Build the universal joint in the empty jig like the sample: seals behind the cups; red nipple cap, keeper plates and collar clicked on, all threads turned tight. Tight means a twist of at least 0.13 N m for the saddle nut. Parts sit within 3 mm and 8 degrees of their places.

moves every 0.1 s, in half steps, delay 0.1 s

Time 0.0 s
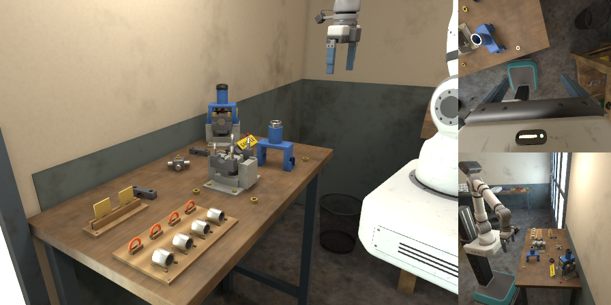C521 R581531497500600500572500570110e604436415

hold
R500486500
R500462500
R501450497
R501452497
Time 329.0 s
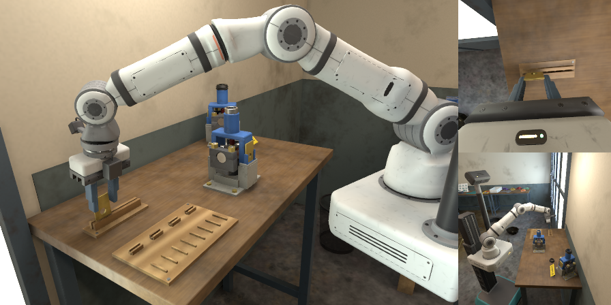C521 R428587399485598509554500584038e524501409

R503400501
R506390503
R513394515500488500500
R524412530500472500500
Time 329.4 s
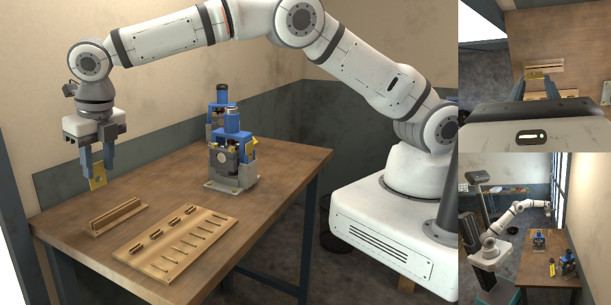C521 R428563400485598509553500585038e529492410

R536442542499444498500
R542468545499418498500
R549486553502406499500
R554494561502404499500
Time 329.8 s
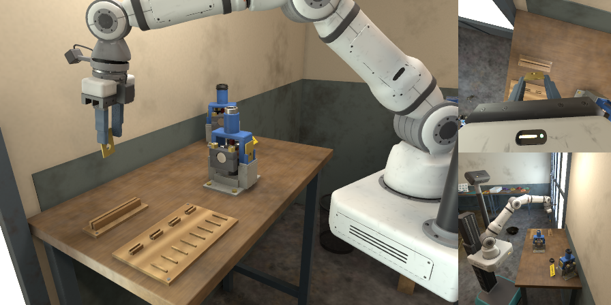C521 R436552409483598501508500600038e540479418

R557498564500404500500
R557500564500404500500
R560500565502402499500
R560500565502402499500
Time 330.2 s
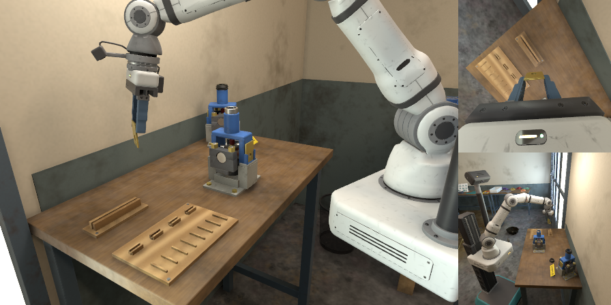C521 R449552423485598490441500580038e549471426

R560500565500404500500
R561500566499404498500
R562498568502402499500
R559498567502402499500
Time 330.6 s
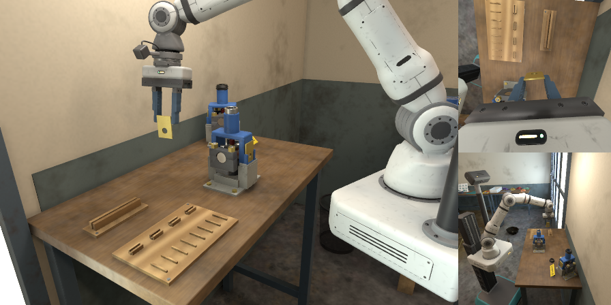C521 R462552437496598482402500521038e553468433

R561500566502402499500
R560502569500404500500
R560500569500404500500
R558504566500408500500
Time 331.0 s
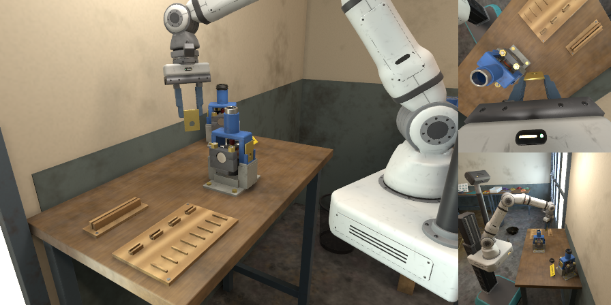C521 R473552450507598484409499459038e556467437

R543522551500426500500
R530542536502450499500
R515550519502476499500
R506544506
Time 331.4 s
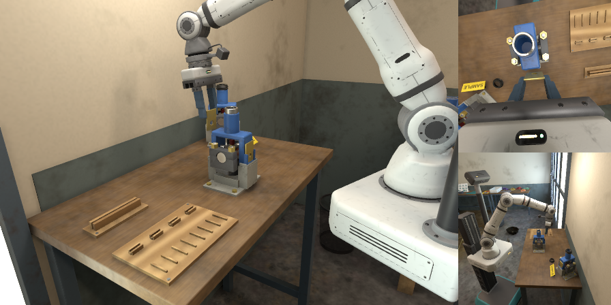C521 R483557461514598490444499417038e558466440

R500526500
R499508498500500500500
hold
R500498500
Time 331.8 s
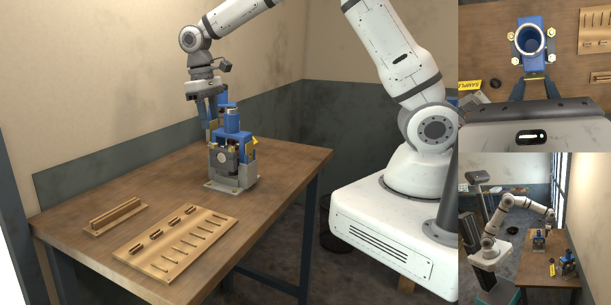C521 R484563462515598490446500416038e557468441

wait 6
R502502499
R502506499
R503508498
R502510496
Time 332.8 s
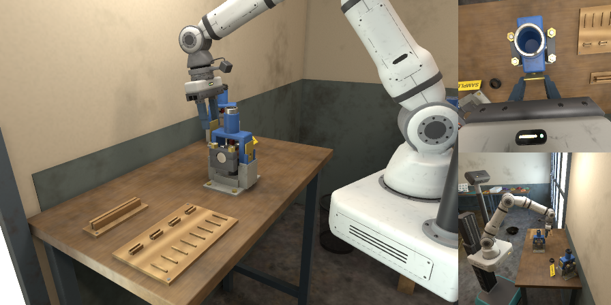C521 R484564462514598490446500416038e556468441

R502510496
R503510498
R503510498
R502510499
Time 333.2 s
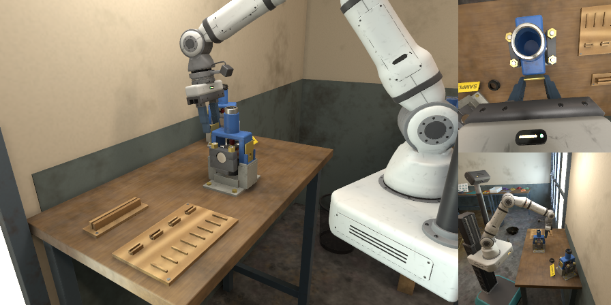C521 R485566461515598490446500416038e556468441

R502510499
R502510499
R500510500
R500512500
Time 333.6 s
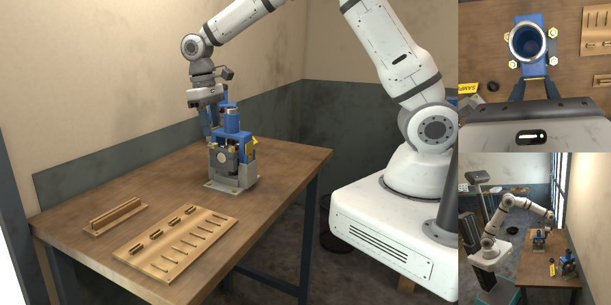C521 R485568461515598490446500416038e556468441

R500512500
R500510500
R500508500
R500510500
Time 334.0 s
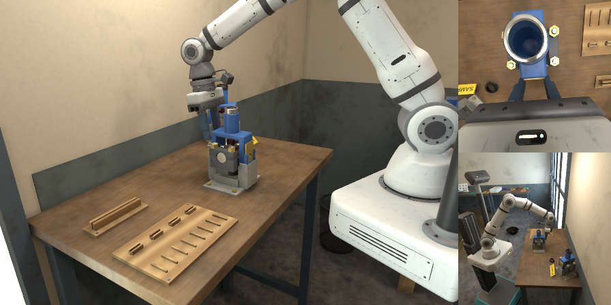C521 R485571461515598490446500416038e554469441

R500510500
R500510500
R500510500
R500510500
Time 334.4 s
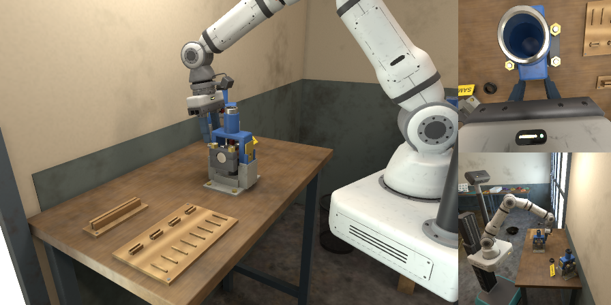C521 R485573461515598490446500416038e554470442

R500508500
hold
hold
R500512500
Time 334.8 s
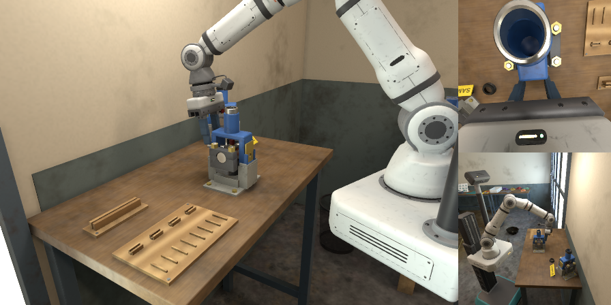C521 R485574461515598490446500416038e553470442

R500518500
R500522500500500500500
R498526501
hold
